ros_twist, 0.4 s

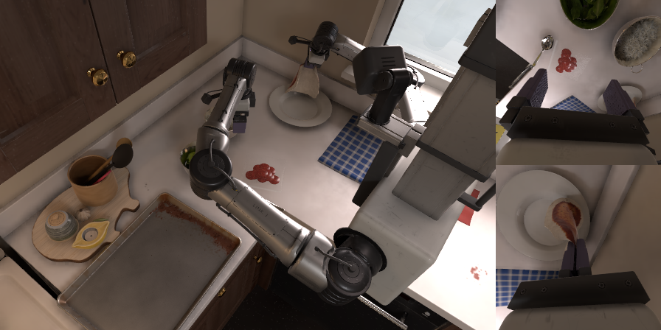R 584 -499 1111, 29 -18 -94, 53 -79 31, 1. L 560 -32 1165, 0 0 -100, 69 -72 0, 94. Base. Camera 40 642 1996, 35 -51 -78, -77 -63 7

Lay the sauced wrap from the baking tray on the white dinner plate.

right_twist: {linear: {x: -0.048, y: 0.069, z: -0.099}, angular: {x: 0.04, y: 0.02, z: 0.00}}
right_gripper: {position: 0.003}
left_twist: {linear: {x: 0.000, y: 0.000, z: 0.000}, angular: {x: 0.00, y: 0.00, z: 0.00}}
left_gripper: {position: 0.094}
cmd_vel: {linear: {x: 0.000, y: 0.000}, angular: {z: 0.000}}
